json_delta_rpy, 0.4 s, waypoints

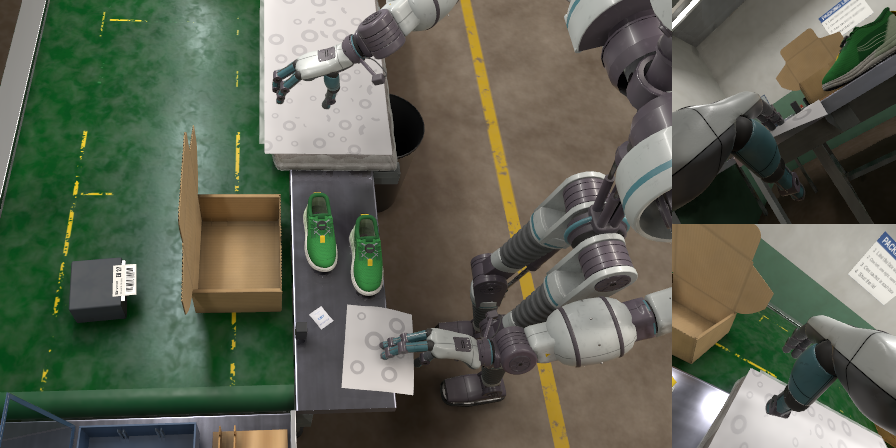R 604 -320 226, 22 0 -98, 98 0 22, 92, tips 22 2 153, 30 114 155, 6 115 154. L 378 232 -25, 73 2 -68, -68 0 -73, 113, tips 21 9 153, 30 -124 155, 6 -124 155. Base. Camera 692 777 1480, -10 -51 -85, -100 5 8

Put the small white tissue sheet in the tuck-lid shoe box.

{"right": {"position": {"x": 1.2, "y": 0.4, "z": -0.9}, "rotation": {"roll": 0.0, "pitch": 0.1, "yaw": 0.0}, "thumb": {"thumb_x": 0.1, "thumb_y": -0.4, "thumb_z": 0.0}, "index": {"index_x": 0.0, "index_y": 0.5, "index_z": -0.5}, "middle": {"middle_x": -0.1, "middle_y": 0.6, "middle_z": 0.0}}, "left": {"position": {"x": 22.5, "y": 0.6, "z": -7.5}, "rotation": {"roll": 0.0, "pitch": 2.0, "yaw": 0.0}, "grip": 0.83, "thumb": {"thumb_x": 0.4, "thumb_y": 0.6, "thumb_z": 0.1}, "index": {"index_x": 0.0, "index_y": 8.4, "index_z": 2.0}, "middle": {"middle_x": -0.5, "middle_y": 4.4, "middle_z": 0.5}}, "base": {"forward": 0.1, "left": 0.0, "turn_left": 0.0}}
